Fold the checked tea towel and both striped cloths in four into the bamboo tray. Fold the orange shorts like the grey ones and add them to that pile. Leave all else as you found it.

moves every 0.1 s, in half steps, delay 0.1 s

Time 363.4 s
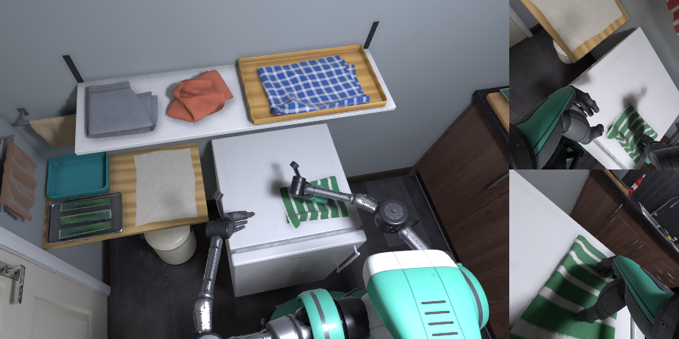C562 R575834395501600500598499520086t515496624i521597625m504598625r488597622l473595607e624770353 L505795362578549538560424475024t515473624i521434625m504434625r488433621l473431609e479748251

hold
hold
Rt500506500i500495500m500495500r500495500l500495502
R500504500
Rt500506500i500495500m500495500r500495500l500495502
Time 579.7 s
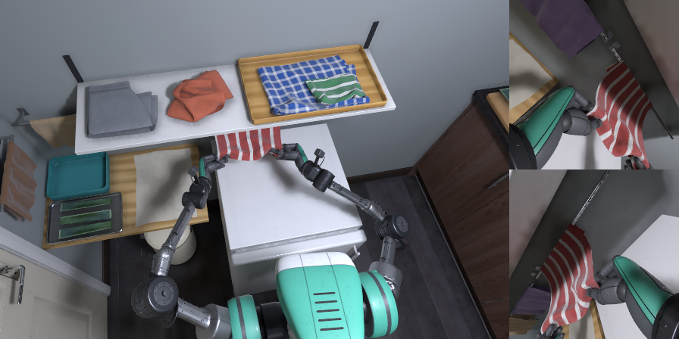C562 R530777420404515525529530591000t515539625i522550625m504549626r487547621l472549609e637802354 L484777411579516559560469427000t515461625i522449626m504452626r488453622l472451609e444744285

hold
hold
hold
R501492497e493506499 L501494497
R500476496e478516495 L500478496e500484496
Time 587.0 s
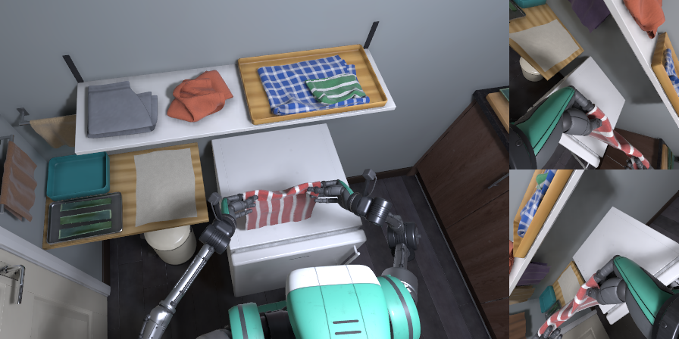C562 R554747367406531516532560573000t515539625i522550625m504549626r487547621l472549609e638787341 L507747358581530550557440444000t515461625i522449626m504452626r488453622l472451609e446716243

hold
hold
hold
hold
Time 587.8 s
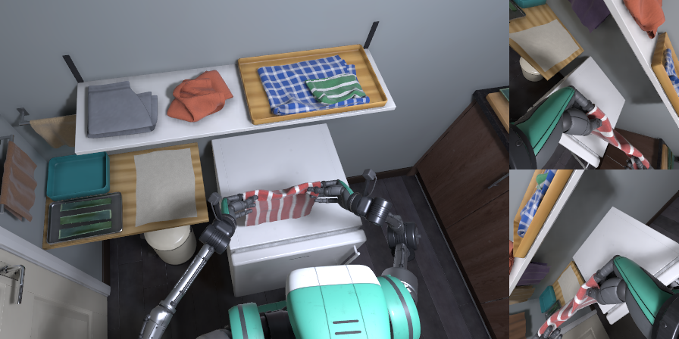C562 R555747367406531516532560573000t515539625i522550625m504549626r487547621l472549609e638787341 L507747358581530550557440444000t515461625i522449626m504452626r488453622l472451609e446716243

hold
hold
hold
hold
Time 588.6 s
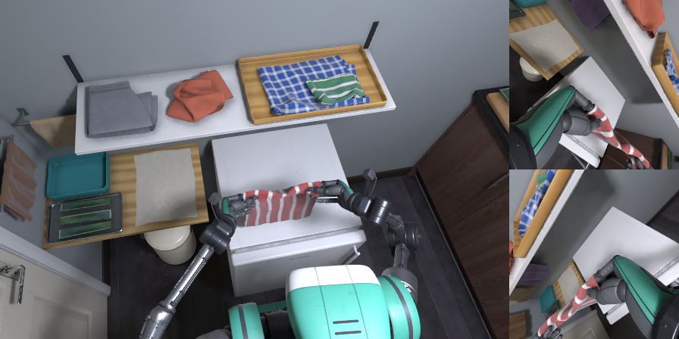C562 R555747367406531516532560573000t515539625i522550625m504549626r487547621l472549609e638787341 L507747358581530550557440444000t515461625i522449626m504452626r488453622l472451609e446716243

hold
hold
hold
R499498498 L499498498
R495498498 L495498498 B500498500
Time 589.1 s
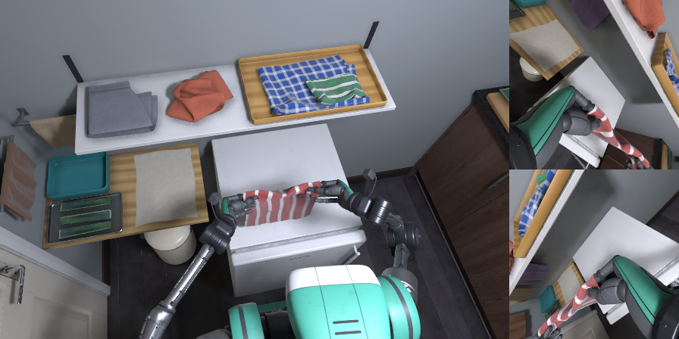C562 R555747367406531516532560573000t515539625i522550625m504549626r487547621l472549609e638787341 L507747358581530550557440444000t515461625i522449626m504452626r488453622l472451609e446716243

R490500498 L490500498 B500496500
R488500497 L488500497 B500493500
R486500498 L485500496 B500491500
R482500495 L482498495 B500489500
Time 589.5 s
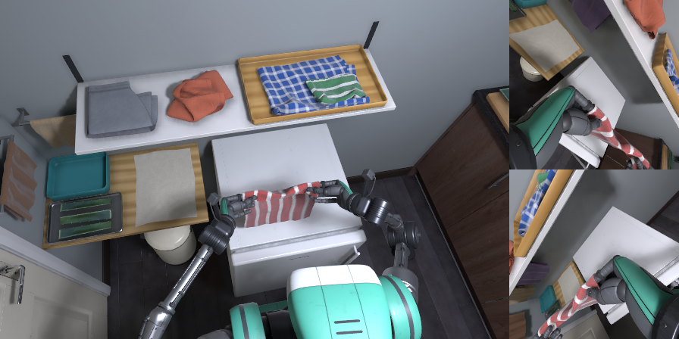C562 R554747366406531516532560573000t515539625i522550625m504549626r487547621l472549609e639787342 L507747358581530550557440444000t515461625i522449626m504452626r488453622l472451609e446717242

R478500495 L478498495 B500488500
R473498495 L473500495 B500486500
R471498494 L471500494 B500485500
R471498494 L471500494e489524487 B500484500
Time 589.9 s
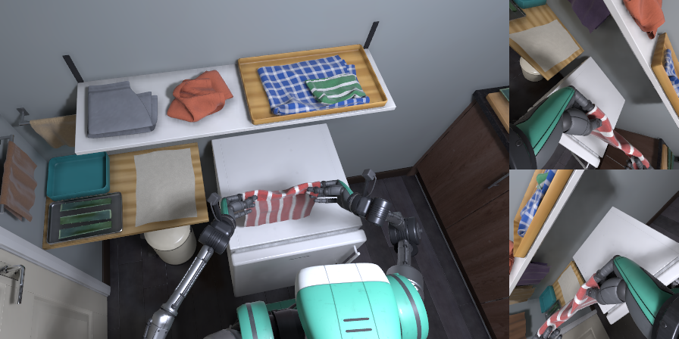C562 R554747367406531516532560573000t515539625i522550625m504549626r487547621l472549609e640785345 L507747358581530550557440444000t515461625i522449626m504452626r488453622l472451609e448722241

R472500493 L471500494e491524486 B500484499
R470500492 L471498494e489526487 B500484499
R470500492 L471498494e489526490 B500484500
R468498493 L470500492e490522489 B500484500
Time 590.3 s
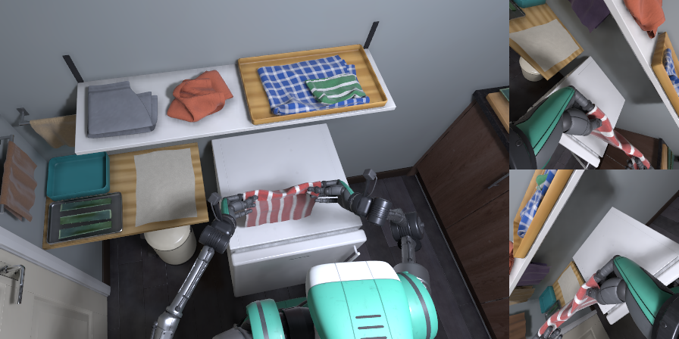C562 R555747367406531516532560573000t515539625i522550625m504549626r487547621l472549609e642784349 L507747358581530550557440444000t515461625i522449626m504452626r488453622l472451609e452728240

R471498494 L471500494e492520488 B500485500
R475500494 L475498494e496518491 B500487500
R478502495 L478500495e497516493 B500488500
R480498494 L479500497e497512493 B500489500
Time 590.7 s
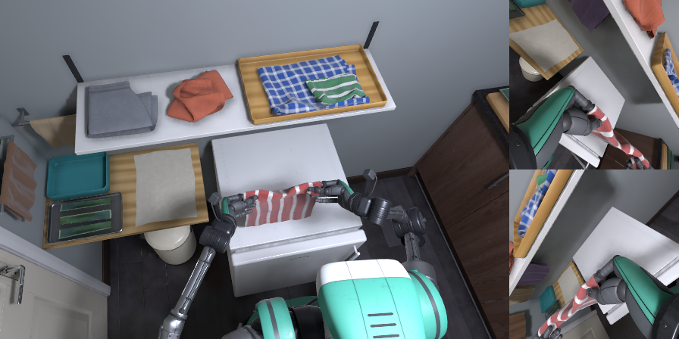C562 R555747367406531516532560573000t515539625i522550625m504549626r487547621l472549609e643782351 L507747358581530550557440444000t515461625i522449626m504452626r488453622l472451609e456733239

R483498497 L483500497e499506494 B500491500
R488500499 L489500496 B500494500
R492500497 L492500497 B500496500
hold
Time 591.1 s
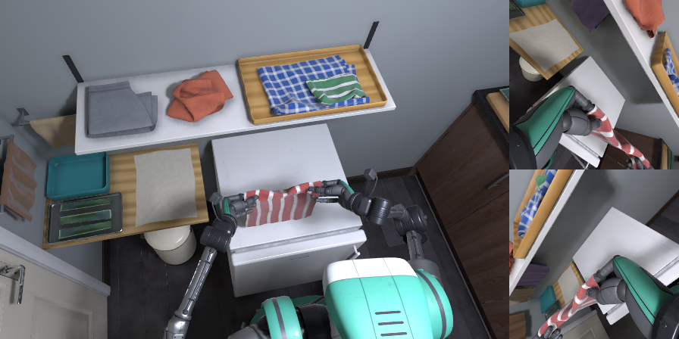C562 R555747367406531516532560573000t515539625i522550625m504549626r487547621l472549609e644781353 L508747358581530550557440444000t515461625i522449626m504452626r488453622l472451609e460734239

hold
hold
hold
hold
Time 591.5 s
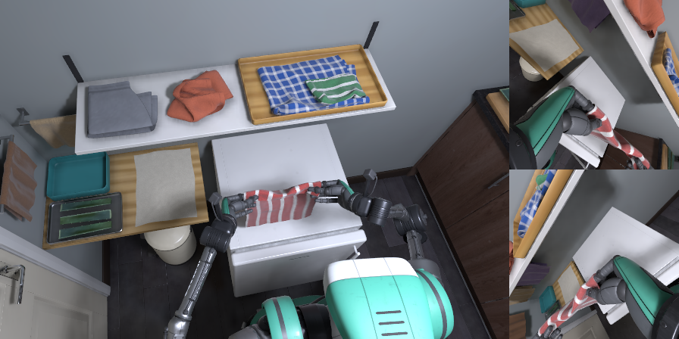C562 R555747367406531516532560573000t515539625i522550625m504549626r487547621l472549609e644781353 L507747358581530550557440444000t515461625i522449626m504452626r488453622l472451609e460735239

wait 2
Le495510503
Le482534513
Le473554522
Le473562526
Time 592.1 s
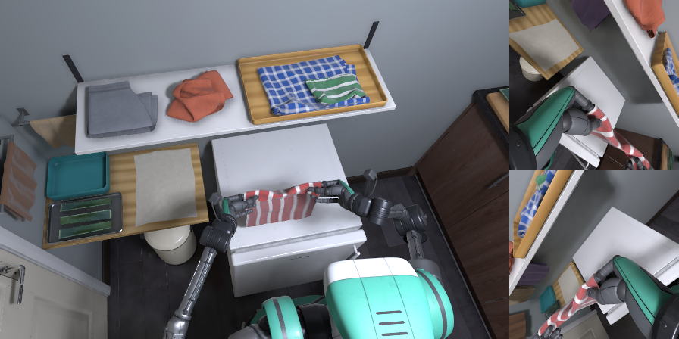C562 R555747367406531516532560573000t515539625i522550625m504549626r487547621l472549609e644781353 L508747358581530550557440444000t515461625i522449626m504452626r488453622l472451609e459738240

Le477558527
L500500500e483552528
Le487542524
Le492530520
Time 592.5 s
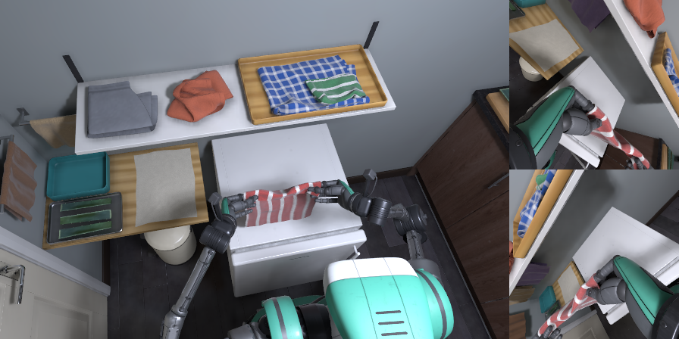C562 R555747367406531516532560573000t515539625i522550625m504549626r487547621l472549609e644781353 L507747358581530550557440444000t515461625i522449626m504452626r488453622l472451609e454749245

hold
Le497510508
hold
hold
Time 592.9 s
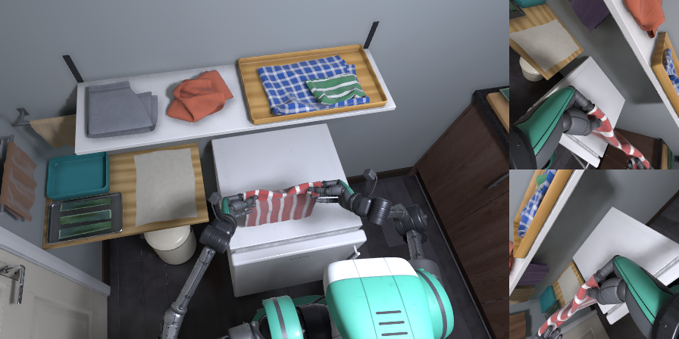C562 R555747367406531516532560573000t515539625i522550625m504549626r487547621l472549609e644781353 L507747358581530550557440444000t515461625i522449626m504452626r488453622l472451609e453754248

hold
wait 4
R504500503 L505500502
R508500507498498501500 L512500501498498501500
R512500512497496499500 L518500505496496500500
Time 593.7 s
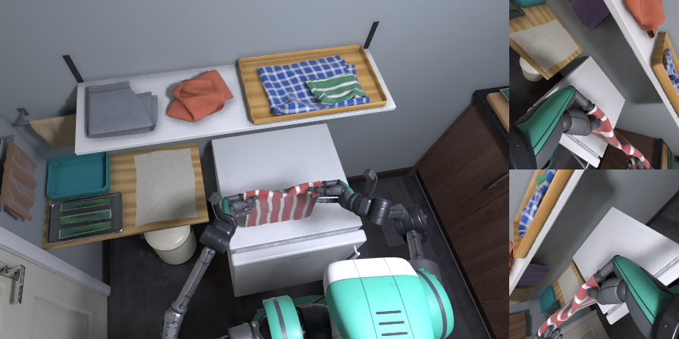C562 R555747367406531516532560573000t515539625i522550625m504549626r487547621l472549609e644781353 L508747358581530550557440444000t515461625i522449626m504452626r488453622l472451609e452755249

R519500515497496499500 L523500507496494500500
R524500517496494500500 L529502506495494498500
R529502519495492498500e536500492 L533500504495492498500
R531502518495492498500e548490490 L537502502495492498500
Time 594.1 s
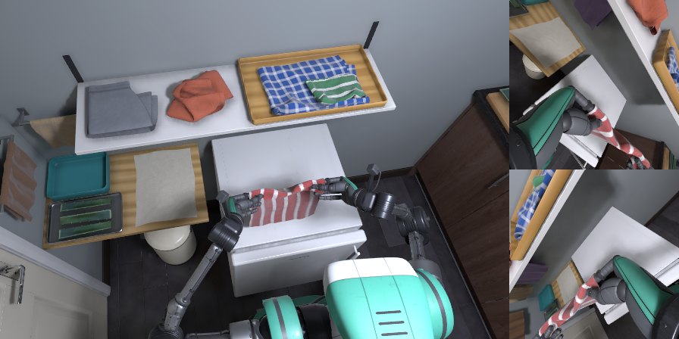C562 R559747370406531513530562573000t515539625i522550625m504549626r487547621l472549609e647783352 L512748359579532552559438448000t515461625i522449626m504452626r488453622l472451609e451759257

R531504518493492499500e544494490 L538504501493490499500
R531506518493490499500 L538508500493490499500
R531508518492490497500 L535508499493490499500
R530508517494490496500 L534510497494490496500
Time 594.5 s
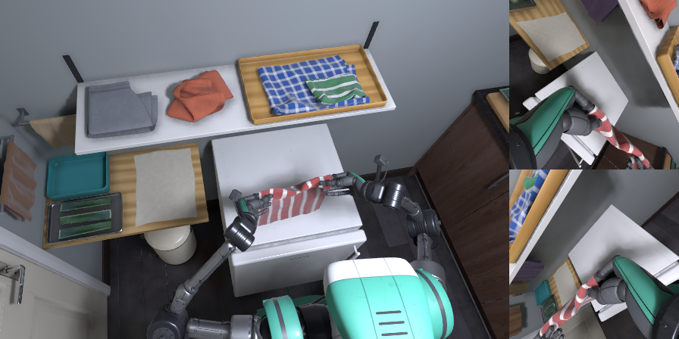C562 R566749374406533504525565571000t515539625i522550625m504549626r487547621l472549609e657783349 L521749360576534556562435456000t515461625i522449626m504452626r488453622l472451609e452765273

R528512513494488496500 L534512492494490496500
R529518510494488496500 L532514489495490498500
R529520508495488498500 L532516489495490498500
R525524506495490498500 L530520488495492498500
